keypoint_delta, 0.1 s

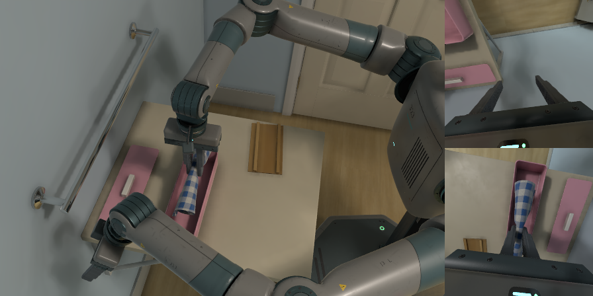R -56 946 686, 0 100 0, -98 0 20, 17. L -273 964 451, -46 88 10, -21 0 -98, 92. Base. Camera 1057, 1 78 63, 100 -2 0

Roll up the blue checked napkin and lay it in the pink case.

R505500524495500501506500499 L500500500 B500500500
